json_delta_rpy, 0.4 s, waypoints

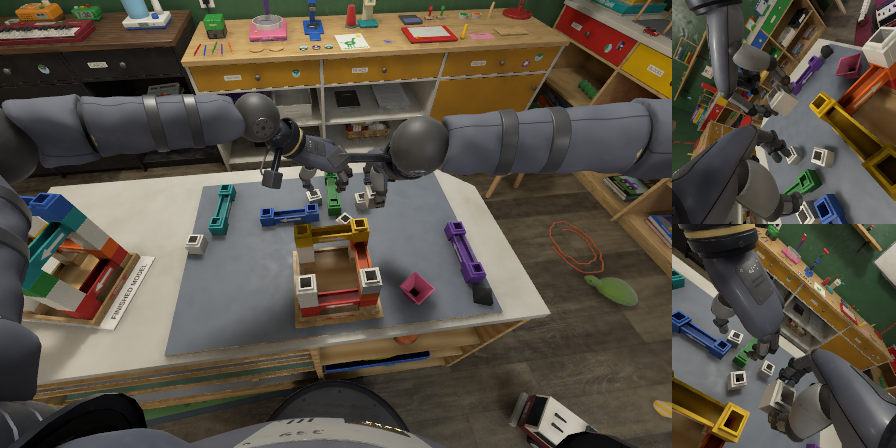R 521 -49 195, 0 0 -100, 99 17 0, 30, tips 15 23 124, 25 67 125, 7 69 125, -11 43 56, -22 42 51. L 561 60 168, 23 4 -97, -16 99 0, 48, tips 15 -15 124, 24 -78 125, 6 -78 125, -10 -40 66, -21 -39 60. Base. Head 4 53. Camera 124 5 610, 60 4 -80, 7 -100 0

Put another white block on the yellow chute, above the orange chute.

{"right": {"position": {"x": -43.7, "y": 27.8, "z": -4.1}, "rotation": {"roll": 0.0, "pitch": 0.1, "yaw": -1.5}, "grip": 0.16, "thumb": {"thumb_x": 2.6, "thumb_y": 24.3, "thumb_z": -7.2}, "index": {"index_x": -2.0, "index_y": -13.6, "index_z": -3.9}, "middle": {"middle_x": -0.6, "middle_y": -10.9, "middle_z": -4.0}, "ring": {"ring_x": 0.2, "ring_y": -0.5, "ring_z": 0.0}, "little": {"little_x": 0.7, "little_y": -0.8, "little_z": -0.1}}, "left": {"position": {"x": 97.0, "y": -3.9, "z": -43.1}, "rotation": {"roll": 1.1, "pitch": -6.8, "yaw": -0.1}, "grip": 0.51, "thumb": {"thumb_x": 0.1, "thumb_y": -0.1, "thumb_z": 0.0}, "index": {"index_x": 0.0, "index_y": -0.1, "index_z": 0.0}, "ring": {"ring_x": 0.0, "ring_y": 0.5, "ring_z": 0.3}, "little": {"little_x": 0.4, "little_y": -0.1, "little_z": -0.3}}, "head": {"pan": -0.2, "tilt": 0.0}}
